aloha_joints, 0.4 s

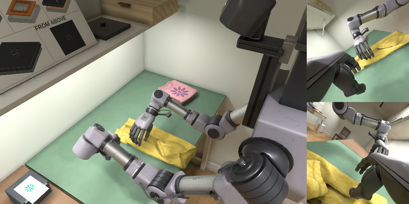R joints 30 -3 77 57 -96 -74, 552 -65 43, 2 37 -93, 4 93 38, 50, tips 15 14 124, 23 79 125, 5 79 125, -14 80 122, -35 80 109. L joints 40 -3 72 49 -96 -67, 609 83 93, 4 -26 -97, -14 96 -26, 39, tips 15 -20 124, 23 -74 125, 5 -74 125, -13 -74 122, -34 -75 109. Torso joints 493. Base. Camera 76 631 938, 40 -68 -61, -86 -52 1
[0.699, -0.057, 1.256, 0.849, -1.680, -1.170, 0.41, 0.015, -0.020, 0.124, 0.023, -0.074, 0.125, 0.005, -0.074, 0.125, -0.013, -0.074, 0.122, -0.034, -0.075, 0.109, 0.529, -0.044, 1.342, 0.999, -1.679, -1.287, 0.52, 0.015, 0.014, 0.124, 0.023, 0.079, 0.125, 0.005, 0.079, 0.125, -0.014, 0.080, 0.122, -0.035, 0.080, 0.109, 0.493, 0.000, 0.000, 0.000]

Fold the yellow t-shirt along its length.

[0.700, -0.082, 1.244, 0.763, -1.588, -1.099, 0.43, 0.015, -0.019, 0.124, 0.023, -0.074, 0.126, 0.005, -0.075, 0.125, -0.013, -0.075, 0.122, -0.034, -0.075, 0.109, 0.547, -0.046, 1.373, 0.976, -1.678, -1.227, 0.52, 0.014, 0.015, 0.124, 0.023, 0.079, 0.125, 0.005, 0.079, 0.125, -0.013, 0.079, 0.122, -0.035, 0.080, 0.109, 0.493, 0.000, 0.000, 0.000]
